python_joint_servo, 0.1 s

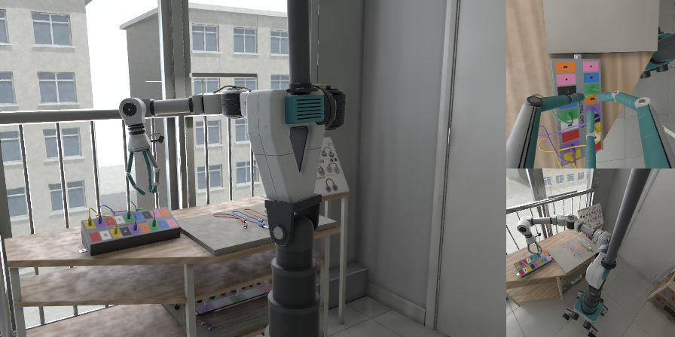R joints 95 8 -97 50 -82 95 90, 626 17 184, -13 -7 -99, -66 75 3, 26, tips 0 -20 199, 17 10 199, -17 10 199. Torso joints 348. Base. Camera -627 870 533, 65 -74 -18, -75 -66 -1
arm.servo_j([1.657, 0.139, -1.693, 0.875, -1.431, 1.656, 1.576])
arm.gripper.move(0.026)
arm.move_thumb(0.000, -0.020, 0.199)
arm.move_index(0.017, 0.010, 0.199)
arm.move_middle(-0.017, 0.010, 0.199)
torso.move(0.348)
base.move(0.000, 0.000, 0.000)

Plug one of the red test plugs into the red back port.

arm.servo_j([1.628, 0.304, -1.682, 0.996, -1.378, 1.705, 1.619])
arm.move_index(0.016, 0.009, 0.199)
